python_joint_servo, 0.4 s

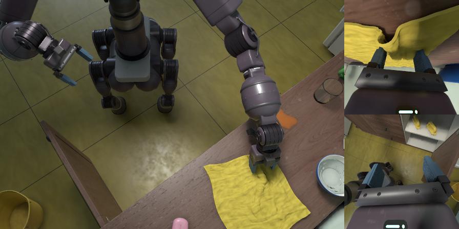R joints 30 39 -16 137 -116 83 1, 467 -107 1058, 31 68 -67, 89 -45 -5, 94. L joints 49 44 -23 41 52 -56 0, 762 535 820, 42 6 -90, -14 99 0, 66. Torso joints 237. Camera 965 182 1842, -38 2 -92, 3 100 1
right.servo_j([0.527, 0.675, -0.272, 2.397, -2.017, 1.443, 0.024])
right.gripper.move(0.094)
left.servo_j([0.863, 0.775, -0.395, 0.713, 0.914, -0.980, 0.007])
left.gripper.move(0.066)
torso.move(0.237)

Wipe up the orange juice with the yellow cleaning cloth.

right.servo_j([0.531, 0.675, -0.273, 2.398, -2.017, 1.444, 0.026])
left.servo_j([0.854, 0.777, -0.395, 0.720, 0.913, -0.982, 0.011])
left.gripper.move(0.051)
